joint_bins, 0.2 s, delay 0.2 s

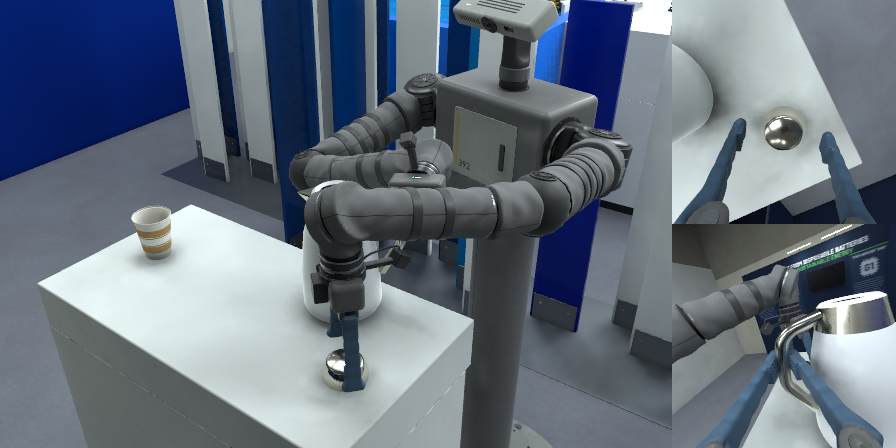R joints 75 7 -75 120 26 -93 -77, 523 191 170, 83 55 -2, 55 -83 -9, 9. L joints 102 23 -92 44 -128 123 132, 700 269 42, 1 0 -100, 44 90 0, 114. Camera 1180 931 749, -50 -70 -50, -80 60 -4

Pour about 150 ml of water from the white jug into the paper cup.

129 148 145 136 146 139 130 0 136 150 142 168 115 127 145 255
